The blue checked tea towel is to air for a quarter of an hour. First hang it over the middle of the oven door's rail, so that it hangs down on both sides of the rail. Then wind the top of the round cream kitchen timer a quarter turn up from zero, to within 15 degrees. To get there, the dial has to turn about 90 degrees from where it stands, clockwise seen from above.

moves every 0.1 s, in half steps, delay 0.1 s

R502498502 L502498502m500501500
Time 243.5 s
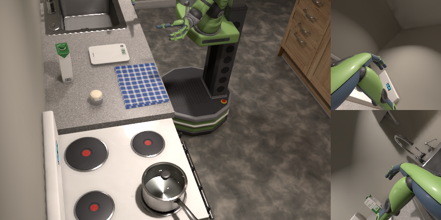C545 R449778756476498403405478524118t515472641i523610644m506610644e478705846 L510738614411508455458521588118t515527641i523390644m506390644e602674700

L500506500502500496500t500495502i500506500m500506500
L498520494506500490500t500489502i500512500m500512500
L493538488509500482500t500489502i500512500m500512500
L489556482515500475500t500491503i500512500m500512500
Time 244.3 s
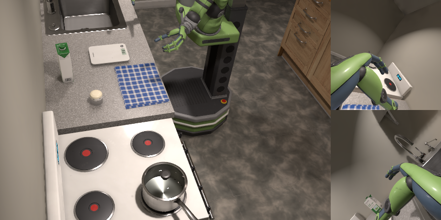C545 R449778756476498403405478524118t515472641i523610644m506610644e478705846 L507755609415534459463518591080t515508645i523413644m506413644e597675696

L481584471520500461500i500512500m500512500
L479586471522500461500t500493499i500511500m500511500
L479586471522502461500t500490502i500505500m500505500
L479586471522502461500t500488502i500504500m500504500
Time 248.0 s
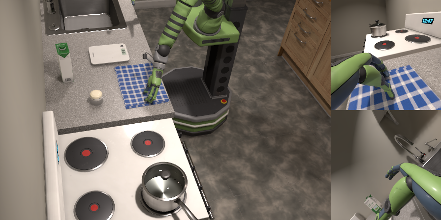C545 R449778756476498403405478524118t515472641i523610644m506610644e478705846 L491822592460590485473505596044t515489646i523430644m506430643e551699668

L502496502
Lt499500500
hold
L502498502m500500501
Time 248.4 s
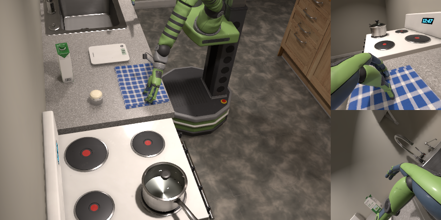C545 R449778756476498403405478524118t515472641i523610644m506610644e478705846 L491821592460590485473504596044t515489646i523430644m506430643e551699668

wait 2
Lt500496500i500503500m500504500
L502500502t500495500i500504500m500505500
L500502502t500495500i500504500m500505500
Lt500495500i500504500m500505500
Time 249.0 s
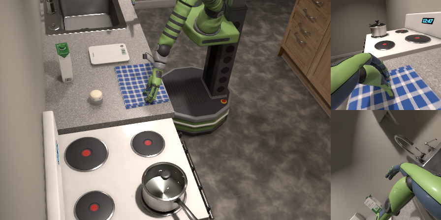C545 R449778756476498403405478524118t515472641i523610644m506610644e478705846 L491821592460590485473504596037t515485646i523433644m506433644e551699668

Lt500495500i500504500m500505500
L500502502t499495500i500504500m500505500
Lt499495500i500504500m500505500
Lt499495500i500504500m500505500
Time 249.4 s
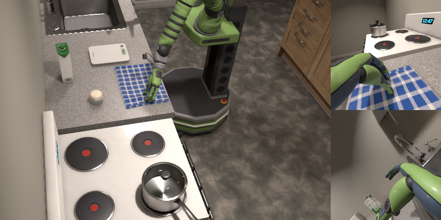C545 R449778756476498403405478524118t515472641i523610644m506610644e478705846 L491822592460590485473505596027t515480647i523438644m506438644e550699668

Lt500495500i500504500m500505500
Lt500495500i500504500m500505500
L500504502t500495500i500504500m499505500
Lt500495500i500504500m499505500
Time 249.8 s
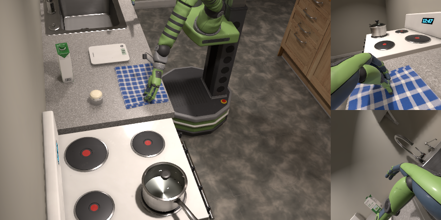C545 R449778756476498403405478524118t515472641i523610644m506610644e478705846 L491822592460590485473505596019t515476647i523443644m507442644e550699668

Lt500495500i500504500m500505500
L502502504t500495500i500504500m500499500
Lt499495499i500504500
L500504504i500505500m500498500
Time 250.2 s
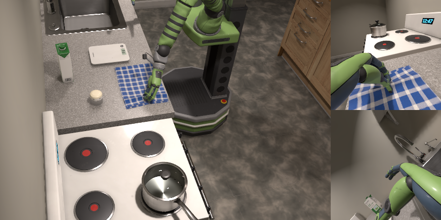C545 R449778756476498403405478524118t515472641i523610644m506610644e478705846 L491822592460590484473505596011t516472646i523448644m506445643e550699668

Lt499495499i500505500
Lt500495499i500505500
Lt500495499i500505500m500499501
Lt500495500i500505500
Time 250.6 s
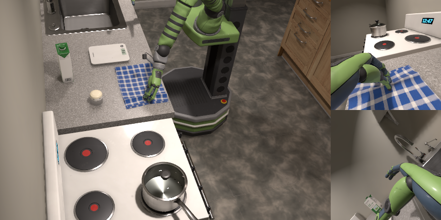C545 R449778756476498403405478524118t515472641i523610644m506610644e478705846 L491822592460590485473505596004t515467646i523452644m507444643e550699668

Lt499500500
Lt500490499i498507496m499502499
Lt501476497i496513493m499506498
Lt503464493i494519488m499510496
Lt503464493
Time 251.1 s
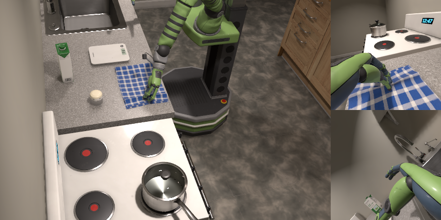C545 R449778756476498403405478524118t515472641i523610644m506610644e478705846 L491822592460590485473505596002t515466646i524454644m506444642e550699668

Lt504466493i494521489m500507498
Lt505466493i493520490m500507498
hold
Lt505467492i495521489
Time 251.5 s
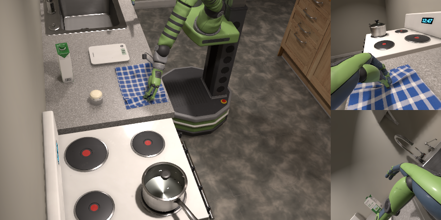C545 R449778756476498403405478524118t515472641i523610644m506610644e478705846 L491822593460590485473504596000t513461646i523455644m506448642e550699668

Lm500508497
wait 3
Lt506466492
L504496500
L506480502
L508458502m500508497
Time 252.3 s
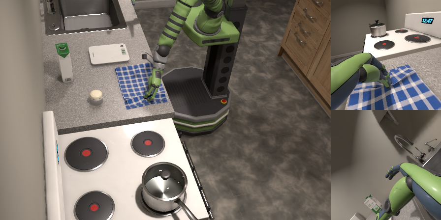C545 R449778756476498403405478524118t515472641i523610644m506610644e478705846 L491821592460590485473504596000t512461645i522456644m506448642e551699668

L508432502i495521489
L508414504m500509497
L512402499498500498500
L516396497496502496500t506466492
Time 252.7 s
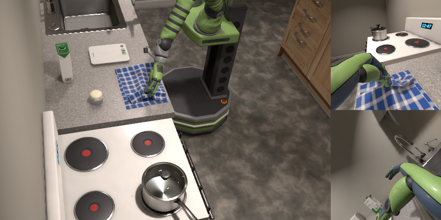C545 R449778756476498403405478524118t515472641i523610644m506610644e478705846 L492810592460590485473504596000t511461645i522457644m506448642e554694672

L522394491494504494500t507466492m500510496
L527392483490506490500t507466492i495519489
L535392472485508487500t508466492m500512495
L540390464479512485500
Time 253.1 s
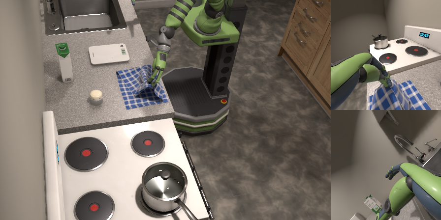C545 R449778756476498403405478524118t515472641i523610644m506610644e478705846 L496791590464591481476510597000t510459644i521462642m506446643e564686679

L548394456475514481500
L552396450473516479500m499513495
L554400450471516477500i495515491
L554400450471518477500
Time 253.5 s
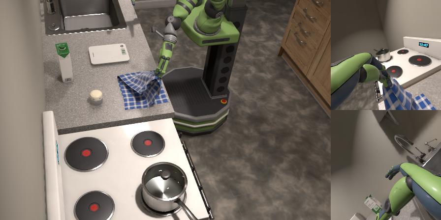C545 R449778756476498403405478524118t515472641i523610644m506610644e478705846 L506770579474591469489529595000t509457644i521466640m506445644e575681684

L554400450471518479500
L554400448471518479500t508468492i497509495
L556402447471516479500
L556402447471516479500
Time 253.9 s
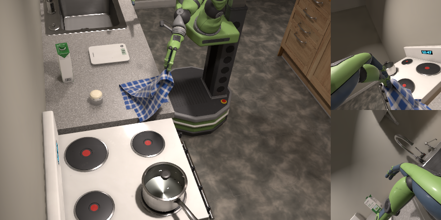C545 R449778756476498403405478524118t515472641i523610644m506610644e478705846 L516752569482587455504547588000t509456644i520467639m506445645e583679686

L556406444471514481500
L555408440471514483500
L557412433471512485500
L555418432471512489500
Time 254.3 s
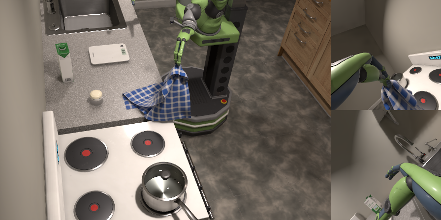C545 R449778756476498403405478524118t515472641i523610644m506610644e478705846 L525738558486581443516559579000t509456644i520467640m506444645e586678687

L553426432474510491500
L549434432476508493500
L547440434478508495500
L545442434480508495500
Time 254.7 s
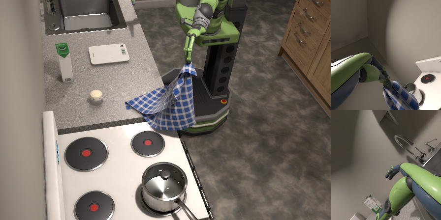C545 R449778756476498403405478524118t515472641i523610644m506610644e478705846 L534724544487572432524569568000t509456644i520467640m506444645e586679685

L543444430480508497500
L540446416480506497500
L534454408482506497500
L526464407486504497500
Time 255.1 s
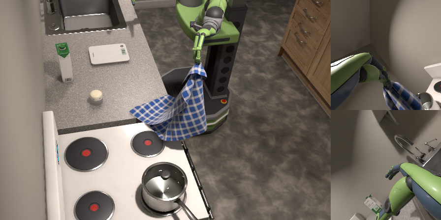C545 R449778756476498403405478524118t515472641i523610644m506610644e478705846 L542713527485563424530576557000t509456644i520467640m506444645e584686675

L516476413490504498500
L506484416
L503490422
L503492436
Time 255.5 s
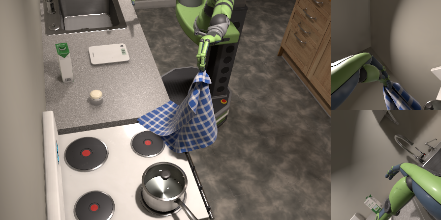C545 R449778756476498403405478524118t515472641i523610644m506610644e478705846 L543711513485561422531578554000t509456644i520467640m506444645e585694663

L504492452
L502490462
L499490468496500500500
L501494470
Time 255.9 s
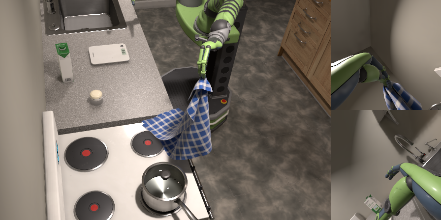C545 R449778756476498403405478523118t515472641i523610644m506610644e478705846 L543710503485560422531578554000t509456644i520467640m506444645e591709651

L501496480
hold
L504496500
hold
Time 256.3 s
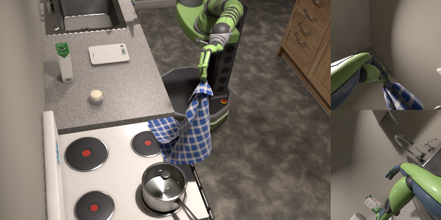C545 R449778756476498403405478523118t515472641i523610644m506610644e478705846 L543710499485560421531579553000t509456644i520467640m506444645e590718644

hold
hold
hold
hold
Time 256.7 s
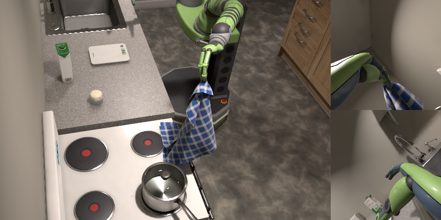C545 R449778756476498403405478524118t515472641i523610644m506610644e478705846 L543710499485559421531579553000t509456644i520467640m506444645e590718644

hold
hold
hold
hold
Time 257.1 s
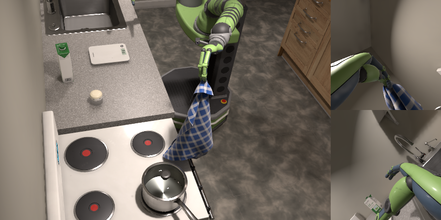C545 R449778756476498403405478524118t515472641i523610644m506610644e478705846 L543710499485559421531579553000t509456644i520467640m506444645e590718644

hold
hold
hold
hold
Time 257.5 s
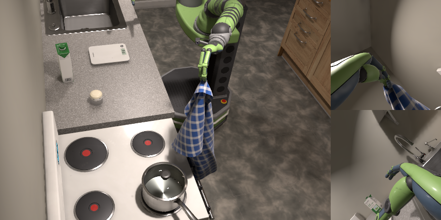C545 R449778756476498403405478524118t515472641i523610644m506610644e478705846 L543710499485559421531579553000t509456644i520467640m506444645e590718644

hold
hold
hold
hold
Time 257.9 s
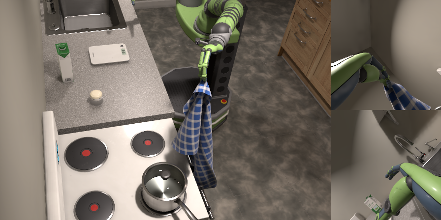C545 R449778756476498403405478524118t515472641i523610644m506610644e478705846 L543710499485559421531579553000t509456644i520467640m506444645e590718644

hold
hold
hold
hold
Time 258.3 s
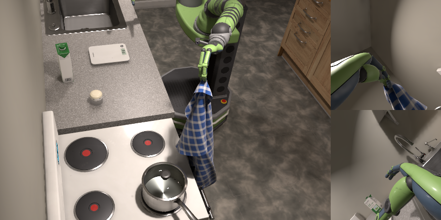C545 R449778756476498403405478524118t515472641i523610644m506610644e478705846 L543710499485559421531579553000t509456644i520467640m506444645e590718644

hold
hold
hold
hold
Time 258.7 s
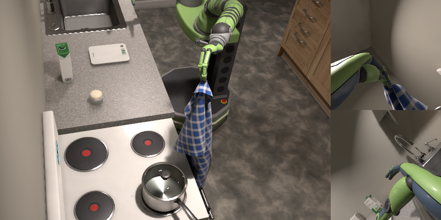C545 R449778756476498403405478524118t515472641i523610644m506610644e478705846 L543710499485559421531579553000t509456644i520467640m506444645e590718644

hold
hold
hold
hold
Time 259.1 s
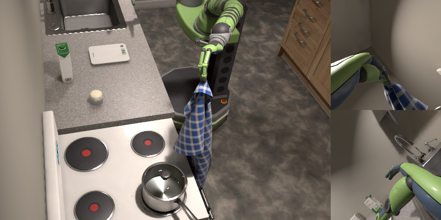C545 R449778756476498403405478524118t515472641i523610644m506610644e478705846 L543710499485559421531579553000t509456644i520467640m506444645e590718644

hold
hold
hold
hold
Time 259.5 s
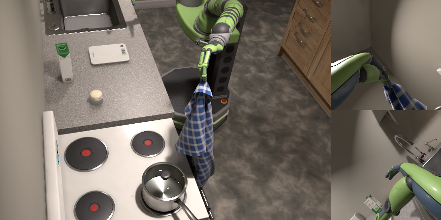C545 R449778756476498403405478524118t515472641i523610644m506610644e478705846 L543710499485559421531579553000t509456644i520467640m506444645e590718644

hold
hold
hold
hold
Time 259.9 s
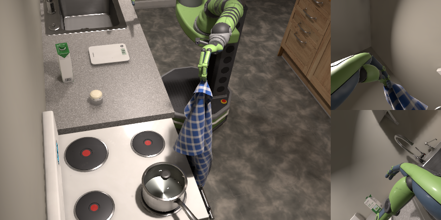C545 R449778756476498403405478524118t515472641i523610644m506610644e478705846 L543710499485559421531579553000t509456644i520467640m506444645e590718644

hold
hold
hold
hold
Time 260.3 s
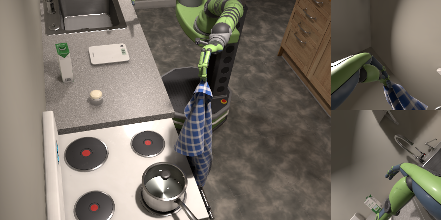C545 R449778756476498403405478524118t515472641i523610644m506610644e478705846 L543710499485559421531579553000t509456644i520467640m506444645e590718644

hold
hold
hold
hold
